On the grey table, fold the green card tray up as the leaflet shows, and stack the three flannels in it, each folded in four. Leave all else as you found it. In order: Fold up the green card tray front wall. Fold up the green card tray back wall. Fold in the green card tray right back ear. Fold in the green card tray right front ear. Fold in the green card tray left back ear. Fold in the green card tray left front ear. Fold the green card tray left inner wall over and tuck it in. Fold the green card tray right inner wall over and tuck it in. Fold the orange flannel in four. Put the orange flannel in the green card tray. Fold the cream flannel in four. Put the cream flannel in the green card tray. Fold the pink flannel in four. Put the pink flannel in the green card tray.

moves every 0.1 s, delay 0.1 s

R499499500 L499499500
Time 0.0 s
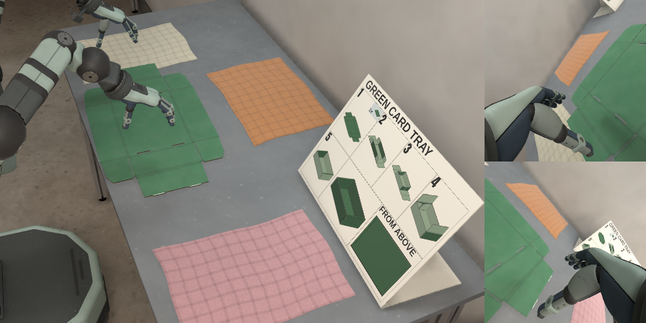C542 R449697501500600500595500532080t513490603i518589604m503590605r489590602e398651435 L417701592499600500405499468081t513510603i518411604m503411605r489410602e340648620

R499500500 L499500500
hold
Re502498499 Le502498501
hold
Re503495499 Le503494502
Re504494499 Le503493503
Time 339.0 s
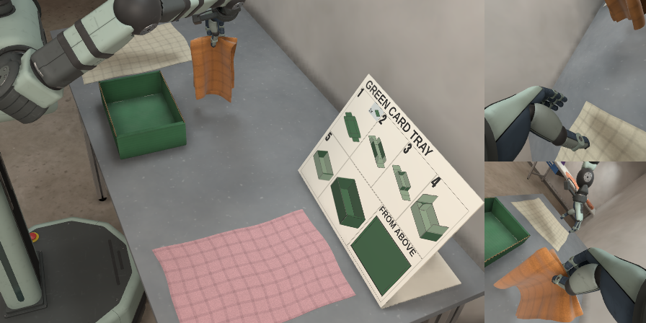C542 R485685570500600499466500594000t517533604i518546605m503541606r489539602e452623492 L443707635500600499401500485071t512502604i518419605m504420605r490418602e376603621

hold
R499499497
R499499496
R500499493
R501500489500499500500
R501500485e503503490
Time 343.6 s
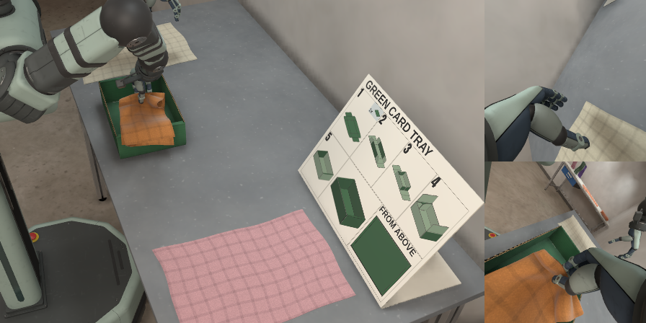C542 R438717549500600499455501590000t517533604i518546605m503541606r489538602e450620476 L443707635500600500401500485071t512502604i518419605m504420605r490418602e376603621

R492521517499500499500e510515527
R492522517498500499500e509515528
R493521517
R493519516499500499500
R493517515
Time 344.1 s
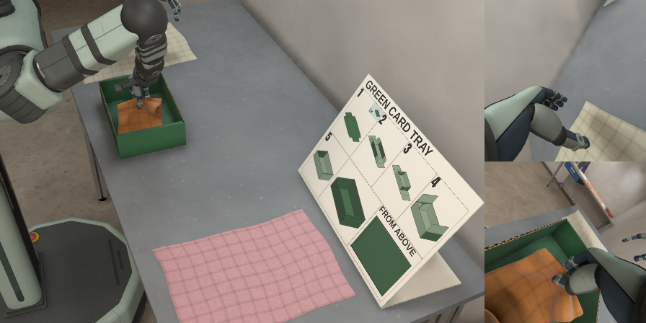C542 R434729560501600495455505589000t517533604i518546605m503541606r489538602e455629494 L443707635500600500401500485071t512502604i518419605m504420605r490418602e376603621

R493514514499500499500
R494511512
R495507510
R496505508500500499500
R497503505
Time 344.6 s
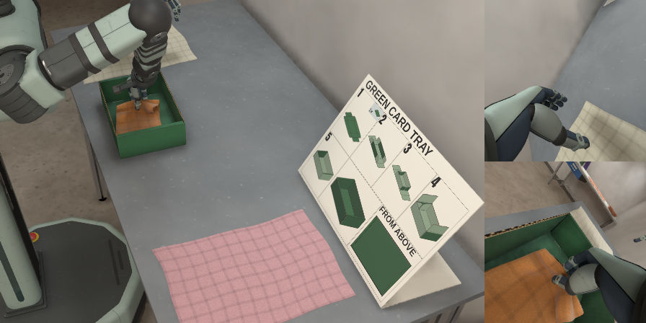C542 R432735566502600494455506589000t517533604i518546605m503541606r489539602e456633502 L443707635500600499401500485071t512502604i518419605m504420605r490418602e376603621

R498502502
hold
hold
hold
Rt499527486i499486494m501493496r500503501 L501499498500501500500
R499499500t497504498i500505501m500511501r498516503 L503499498500503500500
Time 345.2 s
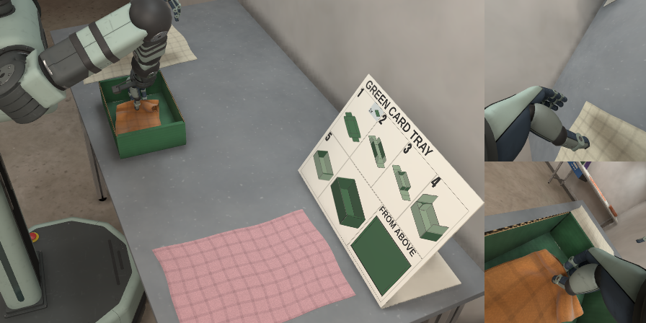C542 R431736567503600494455507589000t518533604i518546605m503541606r489539602e455634504 L444707635500600499401500486071t512502604i518419605m504420605r490418602e376603621

Rt495476502i499527502m500530501r499535502 L507500497501506500500
Rt495465501i500533501m501532500r499537499 L510500495501508500500
R500499500t497465500i499529498m501529498r501525497 L514500493500510500500
R499498501t499481498i499513498r502512497 L518499492500512500500
R499497501501501500500t500493499m500507499 L520499492500514500500
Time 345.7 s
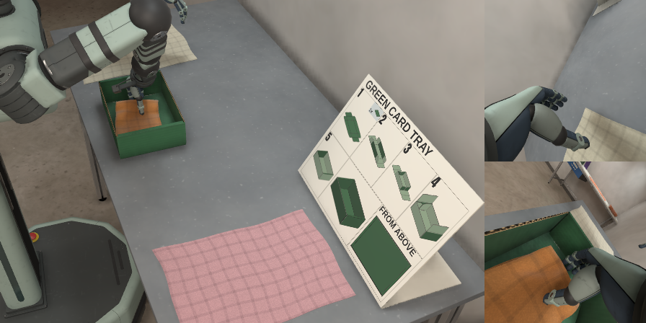C542 R431736568503600494456507589065t513501605i518579606m504577606r488578603e455634504 L449707633500600500400500499071t512502604i518419605m504420605r490418602e379605622

R498497501 L521500491500516500500
R498496501501500501500r500501500 L521500490500516500500
R499495501501500501500 L520500490500516500500
R499493501502501501500t500501500 L520500490500515499500
R499491500502501501500 L520500490500515499500
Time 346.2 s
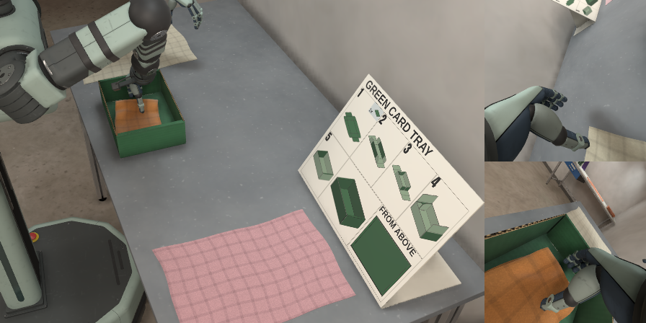C542 R431733569502600496456504590071t513497605i517581605m504581605r489581602e455633503 L462708629500600499405500530071t512502604i518419605m504420605r490418602e388611624

R499489500502501501500 L519500489501515500500
R499486500502501500500 L518500489501516500500
R500483499502501500500 L518500489500516500500
R500481498501501501500 L518500489500515500500
R500478498501501501500 L518500488500515500500
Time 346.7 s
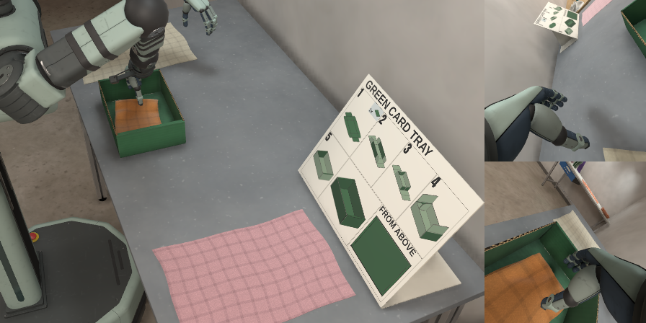C542 R431727569501600499458501591070t513498605i517581605m504581605r489581602e454630500 L471708624500600500416500554071t512502604i518419605m504420605r490418602e396617625

R499476499 L518500488500516500500
R498475503 L517501488500516500500
R498476508 L517501487500515499500
R498478513500501500500 L517500487500515499500
R497481517 L516500488500515500500
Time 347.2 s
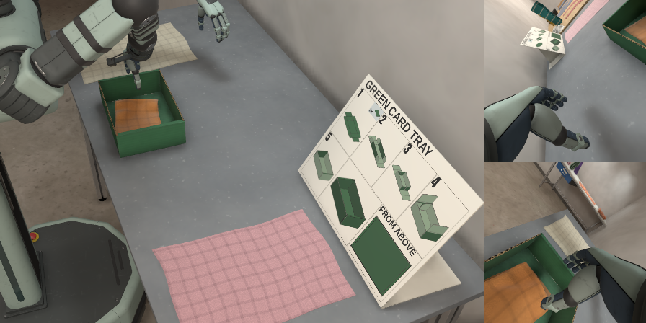C542 R430715572500600500459501591070t513498605i517581605m504581605r489581602e450622497 L481709618500600500434500575071t512502604i518419605m504420605r490418602e405625624

R496485519 L515500488500515500500
R495489519 L514500488500514500500
R496493517501500500500 L512500489500511500500
R497496513 L509500491500509500500
R497497510 L505500493500506499500
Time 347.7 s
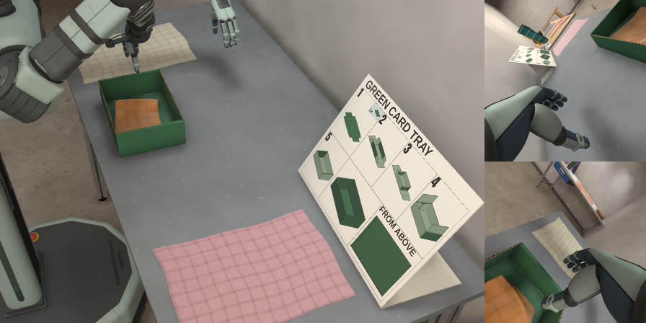C542 R429708582500600500459500591070t513498605i517581605m504581605r489581602e446620503 L489709613500600500456500590071t512502604i518419605m504420605r490418602e415639623

R497498507 L502500496500504499500
hold
L499499498
hold
hold
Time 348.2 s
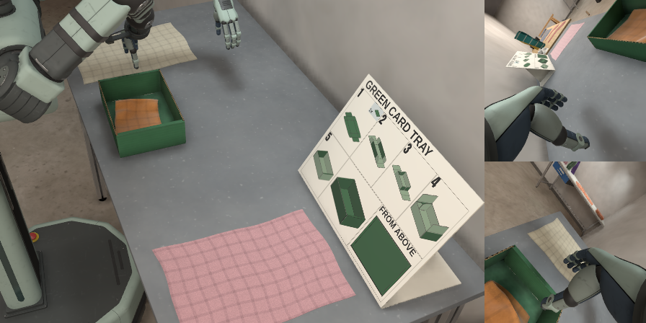C542 R428708584500600500459500591070t513498605i517581605m504581605r489581602e446620505 L490709612500600499459501591071t512502604i518419605m504420605r490418602e416641622

hold
B497506500
B493517500
R498499501 L497499501 B487529500
B482539500
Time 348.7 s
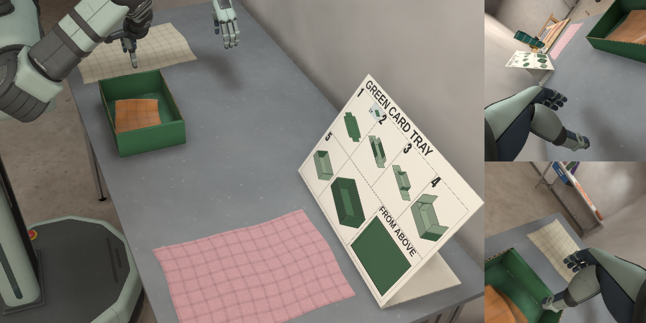C542 R425708588500600501459499591070t513498605i517581605m504581605r489581602e441620510 L486709616500600500459500591071t512502604i518419605m504420605r490418602e411640627

B478548500
L497499501500500500500 B476554500
B474558500
B474559500
B474558500
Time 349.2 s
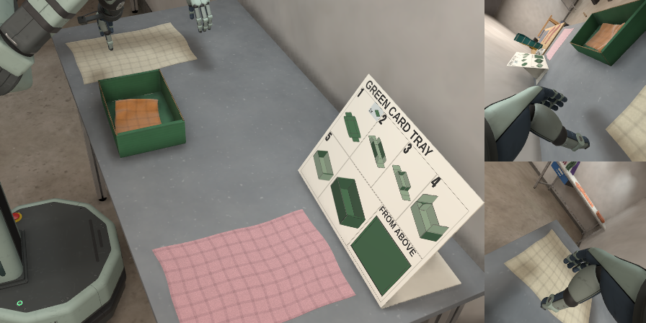C542 R403708612500600500459500591070t513498605i517581605m504581605r489581602e420620533 L464709640500600500459500591071t512502604i518419605m504420605r490418602e390641650

B476554500
B479547500
B483538500
B487528500
B492517500
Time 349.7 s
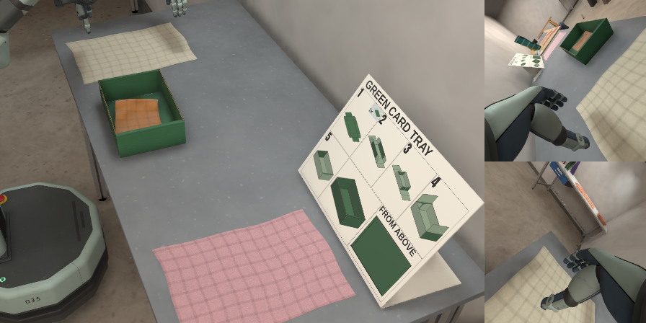C542 R386708630501600500459500591070t513498605i517581605m504581605r489581602e405620549 L448709658500600499459501591071t512502604i518419605m504420605r490418602e375641667

hold
hold
hold
hold
hold
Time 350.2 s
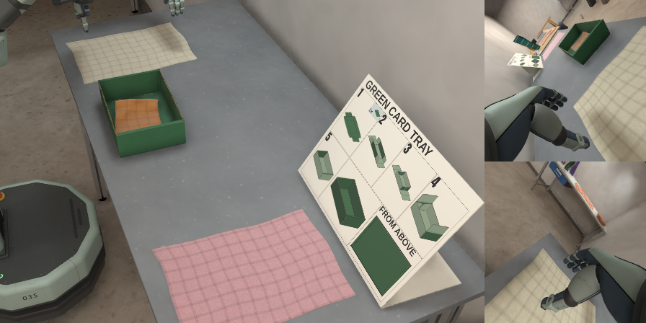C542 R385708632500600500459500591070t513498605i517581605m504581605r489581602e402620552 L447709659500600500459500591071t512502604i518419605m504420605r490418602e372641670

hold
hold
hold
R500502498t500501500i500498500m500499500r500499500 L499502498t500499500i500501500m500501500r500501500
R499505499t500504500i500495500m500496500r500495500 L499505499t500495500i500504500m500504500r500505500
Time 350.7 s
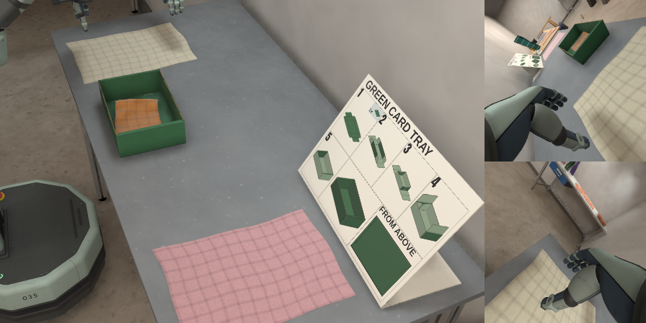C542 R384708632500600500459500591070t513498605i517581605m504581605r489581602e402620553 L446710660500600500459500591070t512502604i518419605m504420605r490419602e372641670

R499511500t500505500i500495500m500495500 L499510501i500505500m500505500r500505500
R500516500500499500500t500501500i500499500m500499500r500496500 L499515501t500496500i500505500r500504500
R500521499t500510500i500494500m500497500 L498522501500499500500t500493500r500502500
R500525499t500501500i500498500m500499500 L499526501t500499500i500501500
R499528499500499500500t500508500i500495500m500497500 L499529501
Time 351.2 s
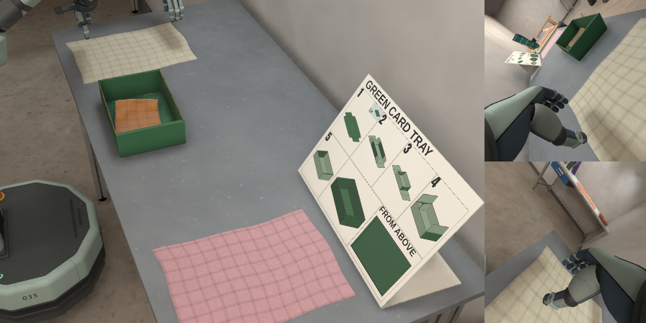C542 R384718632500600500459500591056t513506605i517574605m504576605r489576602e404626557 L446719661500600500458500591057t512494605i517425605m504425605r490424602e373647671

R499529500t500497500i500501500m500499500 L499529500501499500500
R499529499 L499528499
R500527499501499500500 L499527499
R499523499 L499524499
R499519498 L499519499
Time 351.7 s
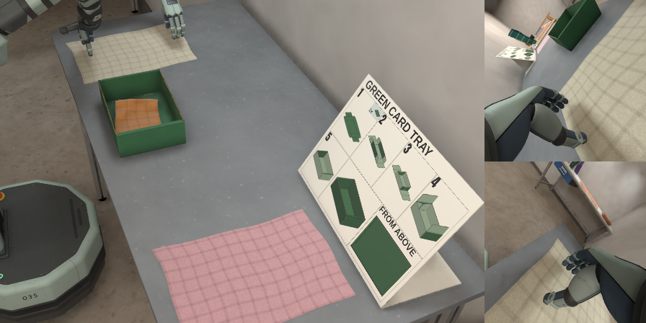C542 R384733633500600500457500590058t513504605i517574605m504575605r489576602e407636562 L446734662499600500457500590059t512496605i517425605m504425605r490424602e376657670

R499512499 L499512498
R500507499 L498507498
R499503499
hold
hold
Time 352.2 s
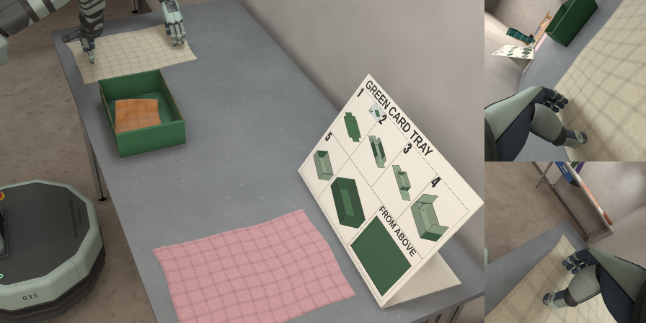C542 R384737633500600500457500590058t513504605i517574605m504575605r489576602e408639563 L446738662500600500457500590059t512496605i517425605m504425605r490424602e376660670

hold
R499500499 L499500499
R499502498 L499502499
R500504498 L499503498
R500504499 L499504498
R499503499 L499503498
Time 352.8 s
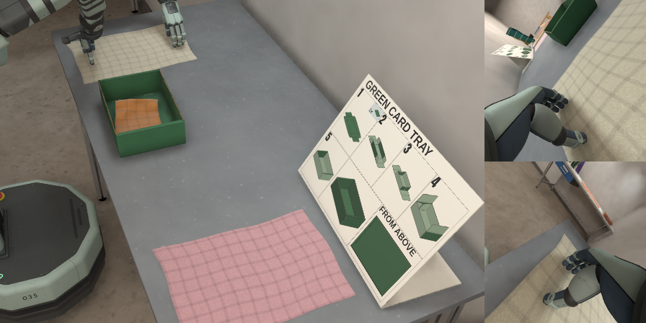C542 R384738633500600500457500590058t513504605i517574605m504575605r489576602e408640564 L446740662500600500457500590059t512496605i517425605m504425605r490424602e376661670

R499504499 L498503499
R500504499 L498504499
R500505499
hold
Rt500501500m500501500 L498504499m499500500
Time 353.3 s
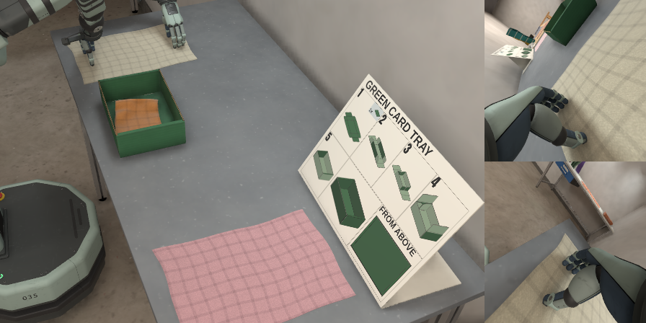C542 R384739633500600500457500590059t513502605i517574605m504574605r489576602e408640565 L446740662501600500457500590059t512496604i517425605m504425605r490424602e376662670

Rt500502500 L498505499
Rm500502500 Lt501500500
R501504498
Li501500500
Rt500502500
R500504498499500500500m499502501 Lm500499501
R500504498498500499500t500503500 L498504500499500500500
R500503499498500499500 Li501499500
Rt500501500i501500500 Lm499499501
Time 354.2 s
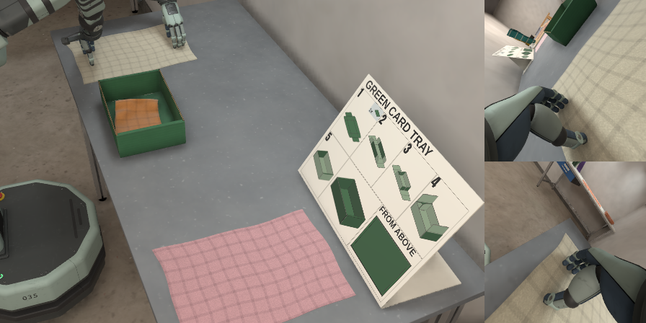C542 R384739633501600499457501590058t513504604i517575605m503575605r489576602e408640565 L446740662501600499458501591059t512497604i518425605m504425605r490424602e376663670

Rt500499500
L498505499i499500500
hold
Lt501499500
Rm500503501
Rt500504500i500496500m500497501r500496500 Lt501496500i500504500m500503500r500504500
R501504498t500506500i500494500m500495500r500495500 Lt500494500i500505500m500505500r500505500
R501504498499501500500r500495500 L498504500i500505500r500505500
Rt500505500i500494500m500495500r500495500 Lt500493500i500505500m500505500r500505500
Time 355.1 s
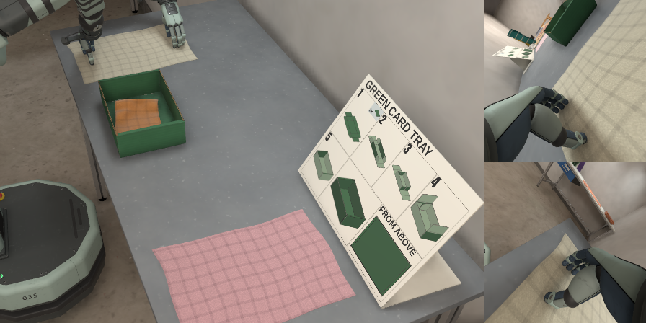C542 R384739633501600499457501590053t513507604i518572605m503573605r489573602e408640565 L446740662501600499458501591057t512497604i517428605m503427605r490427602e376663670

R500504497499500500500t500505500m500495500r500495500 Li500505500m500505500r500505500
Rt500505500i500494500r500495500 Lt500494500i500505500m500505500r500505500
R500504498m500496500r500495500 L498505499t501494500i500505500m500505500r500505500
Rt500505500i500495500m500496500r500495500 Lt501494500i500505500m500505500r500505500
Ri500495500m500496500r500495500 L498504499i500505500m500505500r500505500
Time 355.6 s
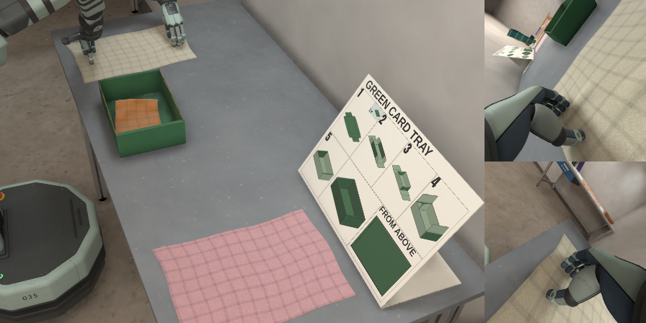C542 R384739633501600499457501590043t512511604i518567605m503566605r489565602e408640565 L446740662501600500458501591045t512491604i517434605m503434605r490435602e376663670

Rt500504500m500496500r500495500 Lt500494500i500505500m500505500r500505500
Rt500504500i500495500m500496500r500495500 Li500505500m500505500r500505500
Rt500505500m500496500r500495500 Lt500495500i500505500m500505500r500505500
Ri500496500m500496500r500495500 Lt500495500i500505500m500505500r500505500
Rt500505500i500496500m500496500r500495500 Lt500495500i500505500m500505500r500505500
